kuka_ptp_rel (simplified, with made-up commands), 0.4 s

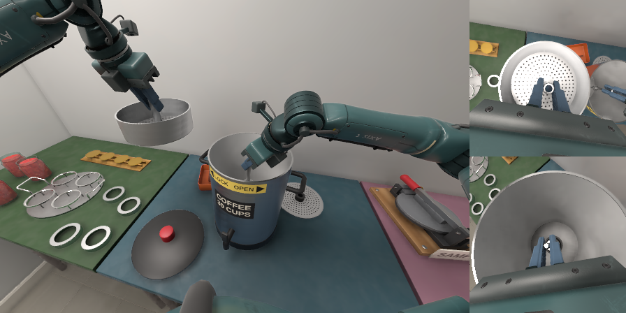R joints 92 51 -80 124 -104 73 40, 455 -113 262, 45 31 -84, 58 -82 1, 9. L joints 106 32 -74 83 -90 91 23, 558 115 404, 39 -23 -89, -50 -87 0, 18. Torso joints 362. Base. Head -10 36. Camera 115 -15 545, 79 -14 -59, -17 -98 0

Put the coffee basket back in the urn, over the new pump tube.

R: PTP_REL {A1 -0.44, A2 0.07, A3 -0.13, A4 -0.17, A5 -0.11, A6 -0.39, A7 -0.13}
R: GRIP(40.2)
L: PTP_REL {A1 0.00, A2 -0.09, A3 -0.02, A4 -0.18, A5 -0.01, A6 0.00, A7 -0.08}
L: GRIP(0.3)
